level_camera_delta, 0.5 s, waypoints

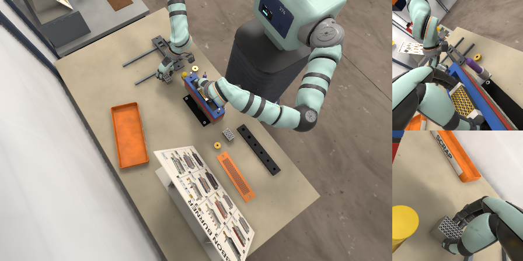R -115 912 567, 0 100 0, -82 0 -57, 26, tips 13 21 104, 18 59 105, 3 59 105. L 53 810 429, 0 100 0, 57 0 -82, 64, tips 13 -1 105, 18 -78 106, 3 -78 106. Base. Camera 940, 2 95 32, 100 -2 0

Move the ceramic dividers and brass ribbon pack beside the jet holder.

R500501501500500501517t500490500i500509500m500509500 L500500500500500500481t501480499i500512500m500504500 B500500500
